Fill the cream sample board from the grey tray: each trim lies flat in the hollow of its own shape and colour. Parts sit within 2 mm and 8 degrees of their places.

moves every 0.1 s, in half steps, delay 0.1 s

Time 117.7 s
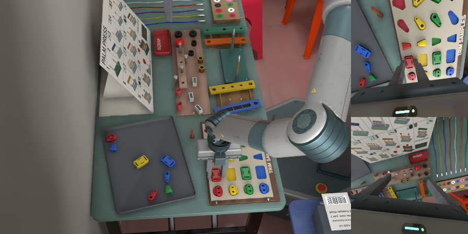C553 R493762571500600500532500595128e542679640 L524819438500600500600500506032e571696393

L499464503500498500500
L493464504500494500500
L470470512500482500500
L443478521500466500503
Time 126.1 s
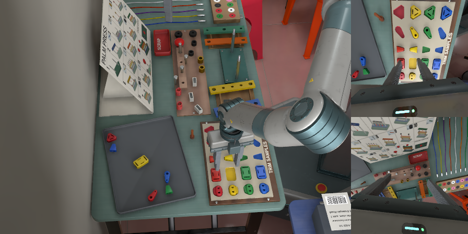C553 R493762571500600500532500595128e542679640 L530813443500600499597500525054e569690392

L345496523501470502500e514730577
L341498523500470500500e479720609
L336498524500468500500e436676622
L333500526500468500500e401624625
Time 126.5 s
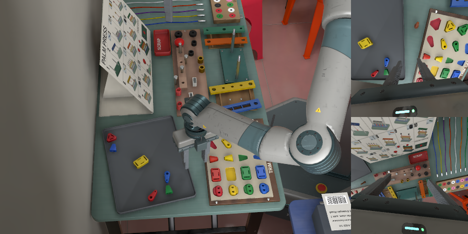C553 R494761571500600500532500595128e542679640 L505812446500600500592500540054e574724401

L330502525498470501500
L345506523497472502500
L367510518497476502500
L403514511495482503500
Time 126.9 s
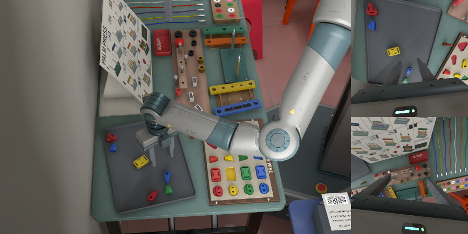C553 R493762571500600500532500595128e542679640 L478813450501600502584498555054e558741420

L435516507497488502500
L464516502
L484514500498496504500
hold
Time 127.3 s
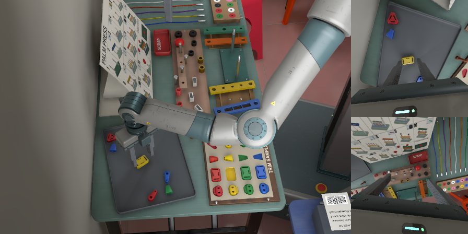C553 R493762571500600500532500595128e542679640 L465816452501600501579498561054e547743430

L499504498
hold
hold
L503498501
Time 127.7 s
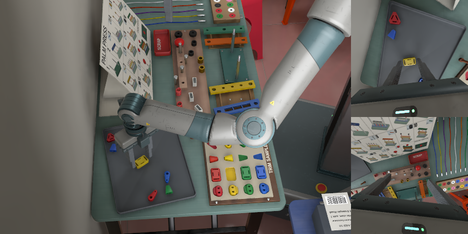C553 R493761571500600500532500595128e542679640 L464817451500600500579500562054e547743430

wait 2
L503502501
L503508501
L503514501
L503512501
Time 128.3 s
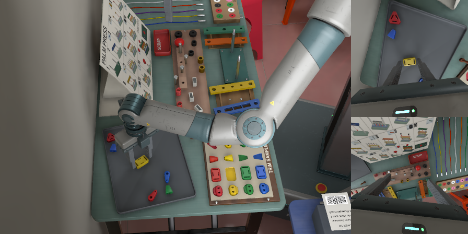C553 R493761571500600500532500595128e542679640 L464818451500600500579500562054e547743431

L503508501
hold
hold
hold
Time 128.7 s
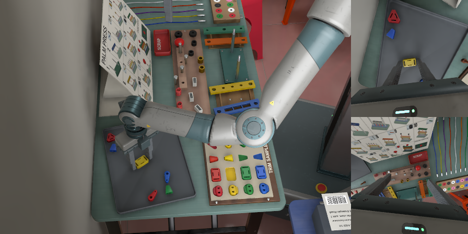C553 R493762571500600500532500595128e542679640 L464820451500600500579500562054e547744431

L503498501500500500488
hold
hold
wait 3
L503480501
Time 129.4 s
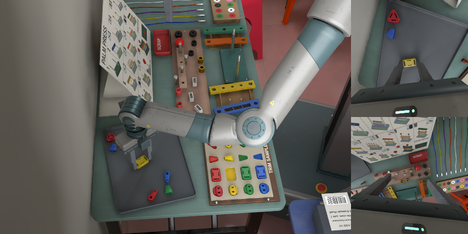C553 R493761571500600500532500595128e542679640 L464820451500600500579500562045e547744431

L503464501
L505452502500498500500
L513452499500496500500
L541462495500484500500
